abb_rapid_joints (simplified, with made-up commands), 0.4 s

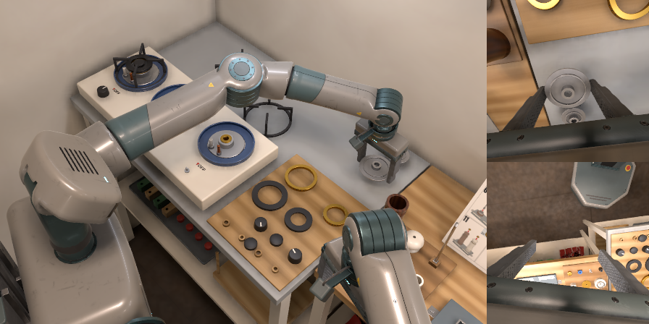R joints 125 54 -92 124 -58 100 -108, 432 -264 273, 0 0 -100, 0 100 0, 128. L joints 99 11 -110 53 -81 76 -123, 821 116 57, 17 6 -98, -28 96 1, 89. Torso joints 646. Base. Camera 108 -522 1135, 28 58 -77, 90 -44 0
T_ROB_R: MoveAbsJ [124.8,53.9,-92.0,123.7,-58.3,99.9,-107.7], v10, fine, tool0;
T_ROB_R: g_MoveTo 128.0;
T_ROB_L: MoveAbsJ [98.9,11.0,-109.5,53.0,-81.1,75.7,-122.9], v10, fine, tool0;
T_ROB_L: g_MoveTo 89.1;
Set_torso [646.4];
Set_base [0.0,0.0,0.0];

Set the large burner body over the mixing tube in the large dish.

T_ROB_R: MoveAbsJ [124.7,54.0,-92.0,123.8,-58.4,99.8,-107.7], v10, fine, tool0;
T_ROB_L: MoveAbsJ [106.0,29.4,-111.8,81.3,-83.3,74.8,-114.0], v300, fine, tool0;
T_ROB_L: g_MoveTo 79.1;
Set_base [-0.2,0.0,0.0];
